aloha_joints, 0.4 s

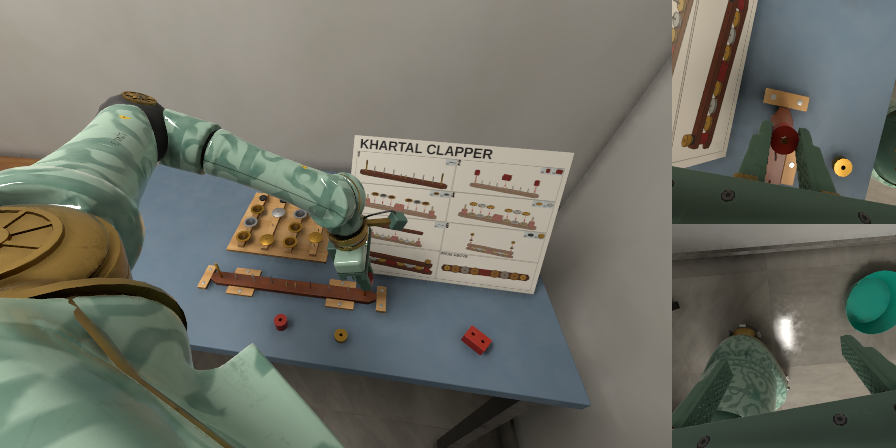R joints 34 -5 116 116 115 121 63, 47 -493 764, -1 0 -100, -72 -69 1, 110. L joints 81 65 -102 120 86 -64 22, 407 244 897, 18 -24 -96, -83 -56 -1, 24. Torso joints 363. Base. Head 43 46. Camera 116 55 1401, 51 48 -72, 68 -73 0
[1.412, 1.131, -1.780, 2.098, 1.506, -1.115, 0.376, 0.22, 0.591, -0.084, 2.030, 2.020, 2.009, 2.104, 1.100, 1.00, 0.363, 0.000, 0.000, 0.000, 0.752, 0.798]

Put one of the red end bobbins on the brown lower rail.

[1.331, 1.093, -1.791, 2.033, 1.413, -1.038, 0.359, 0.00, 0.591, -0.084, 2.030, 2.020, 2.009, 2.104, 1.100, 1.00, 0.363, 0.000, 0.000, 0.000, 0.750, 0.798]
